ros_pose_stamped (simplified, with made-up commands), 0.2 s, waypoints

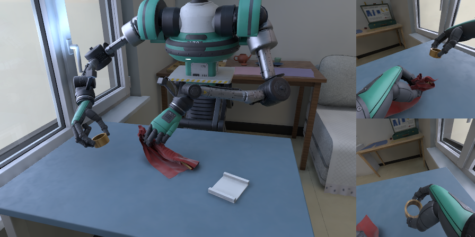R 528 -223 96, 11 70 -71, 93 -33 -18, 45, tips 15 15 125, 24 75 126, 6 76 125, -10 43 56, -22 42 51. L 445 -77 60, -9 -48 -87, -99 17 1, 1, tips 15 -38 126, 25 -55 127, 7 -53 127, -10 -43 56, -22 -42 51. Base. Camera 1180 264 478, -88 -29 -39, -30 95 -3
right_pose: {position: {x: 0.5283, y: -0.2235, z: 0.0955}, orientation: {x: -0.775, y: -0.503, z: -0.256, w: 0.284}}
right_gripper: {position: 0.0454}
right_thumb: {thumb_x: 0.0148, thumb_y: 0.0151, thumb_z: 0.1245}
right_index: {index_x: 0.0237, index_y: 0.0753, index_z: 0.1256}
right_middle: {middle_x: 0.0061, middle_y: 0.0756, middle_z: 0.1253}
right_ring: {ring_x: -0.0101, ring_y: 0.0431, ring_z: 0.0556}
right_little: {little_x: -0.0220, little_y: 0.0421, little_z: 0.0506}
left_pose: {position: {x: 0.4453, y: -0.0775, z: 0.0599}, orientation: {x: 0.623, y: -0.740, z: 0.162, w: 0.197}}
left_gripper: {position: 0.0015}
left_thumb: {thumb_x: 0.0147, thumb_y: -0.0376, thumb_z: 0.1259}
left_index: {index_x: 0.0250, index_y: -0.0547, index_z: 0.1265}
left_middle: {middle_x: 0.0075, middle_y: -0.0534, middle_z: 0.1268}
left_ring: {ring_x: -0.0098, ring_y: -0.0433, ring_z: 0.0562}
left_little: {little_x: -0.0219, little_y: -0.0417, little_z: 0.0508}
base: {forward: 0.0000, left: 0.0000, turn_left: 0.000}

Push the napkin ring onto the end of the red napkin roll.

right_pose: {position: {x: 0.5069, y: -0.2190, z: 0.1044}, orientation: {x: -0.797, y: -0.417, z: -0.285, w: 0.330}}
right_gripper: {position: 0.0304}
right_thumb: {thumb_x: 0.0160, thumb_y: 0.0331, thumb_z: 0.1221}
right_index: {index_x: 0.0227, index_y: 0.0660, index_z: 0.1242}
right_middle: {middle_x: 0.0056, middle_y: 0.0663, middle_z: 0.1230}
right_ring: {ring_x: -0.0102, ring_y: 0.0435, ring_z: 0.0553}
right_little: {little_x: -0.0213, little_y: 0.0413, little_z: 0.0512}
left_pose: {position: {x: 0.4453, y: -0.0774, z: 0.0600}, orientation: {x: 0.623, y: -0.740, z: 0.162, w: 0.197}}
left_gripper: {position: 0.0000}
left_thumb: {thumb_x: 0.0159, thumb_y: -0.0555, thumb_z: 0.1202}
left_index: {index_x: 0.0225, index_y: -0.0459, index_z: 0.1234}
left_middle: {middle_x: 0.0061, middle_y: -0.0449, middle_z: 0.1226}
left_ring: {ring_x: -0.0098, ring_y: -0.0434, ring_z: 0.0560}
left_little: {little_x: -0.0214, little_y: -0.0418, little_z: 0.0516}
base: {forward: 0.0001, left: -0.0001, turn_left: 0.000}
